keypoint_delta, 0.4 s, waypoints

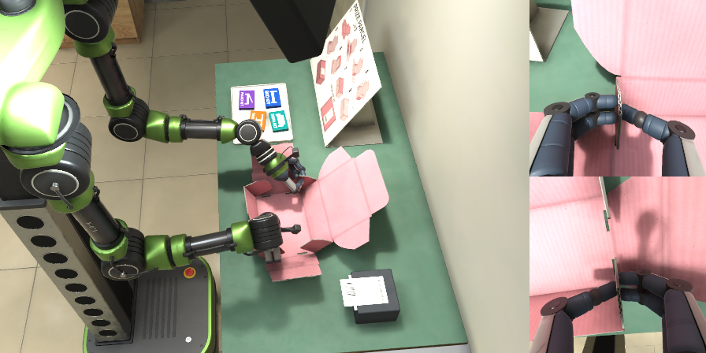R -20 1387 759, 9 100 0, 8 -1 -100, 0, tips 0 -6 127, 12 8 130, -12 8 129. L 73 1377 994, 68 74 5, 8 0 -100, 0, tips 0 8 129, 12 -8 131, -12 -7 130. Base. Camera 1434, -3 80 59, 100 3 0

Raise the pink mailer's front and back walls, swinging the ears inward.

R515521502502500501502500501t500509495i500491495m500489495 L469522497517484500517484500t500488492i500511493m500509496 B500500500
